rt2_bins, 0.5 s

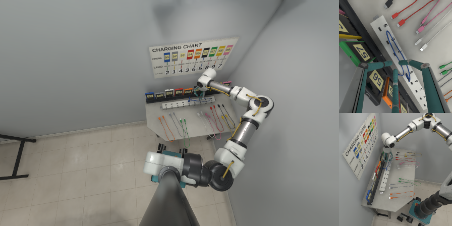R 622 -145 101, 0 1 -100, -77 64 0, 22, tips 0 -17 199, 15 8 200, -15 8 199. Base. Camera 36 4 1098, 35 7 -93, 20 -98 0

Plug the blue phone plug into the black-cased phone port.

0 121 135 121 128 128 135 248 128 135 126 118 123 125 137 123 125 128 128 128
